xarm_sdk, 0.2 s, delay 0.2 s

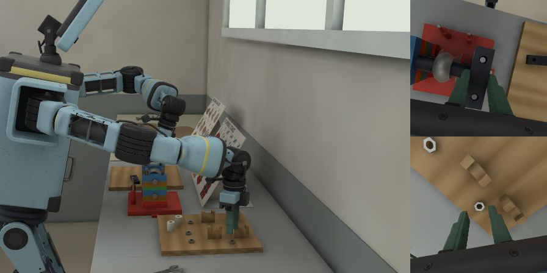R 541 -437 68, -1 -1 -100, 62 78 -2, 31. L 391 35 167, -33 4 -94, 13 99 -1, 27. Base. Camera 70 -1742 648, 27 94 -22, 96 -27 3
right.set_servo_cartesian([540.7, -437.0, 68.0, -179.1, -0.1, 141.4])
right.set_gripper_position(238)
left.set_servo_cartesian([391.2, 34.7, 167.4, -179.7, -19.5, 172.3])
left.set_gripper_position(212)
base.move(0.0, 0.0, 0.0)

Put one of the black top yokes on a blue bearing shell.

right.set_servo_cartesian([540.3, -437.2, 68.0, -179.1, -0.1, 141.4])
left.set_servo_cartesian([391.1, 34.7, 151.8, -179.7, -19.5, 172.3])
left.set_gripper_position(122)
base.move(0.0, 0.1, 0.0)
